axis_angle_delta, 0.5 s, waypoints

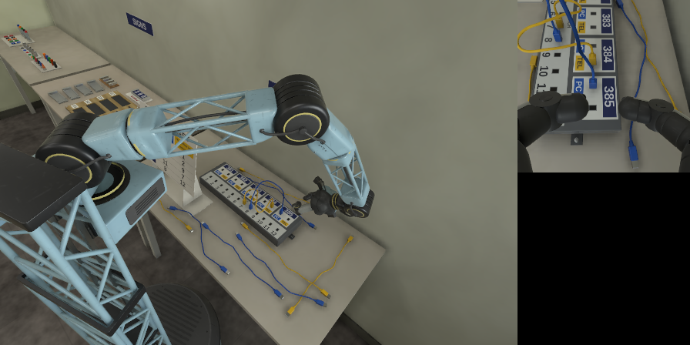R 538 -451 181, 28 70 -65, 92 -38 -1, 27, tips 0 -26 158, 30 124 157, 0 24 160, -30 124 157. Base. Camera -250 -558 1050, 68 26 -69, 41 -91 6

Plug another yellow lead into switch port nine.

position: -12.9 -10.6 -3.8; rotation: -0.85 0.48 -0.20 25.4; gripper: 2.7; thumb: 0.0 0.0 0.1; index: 0.0 0.0 0.0; middle: 0.0 0.0 0.0; ring: 0.0 0.0 0.0
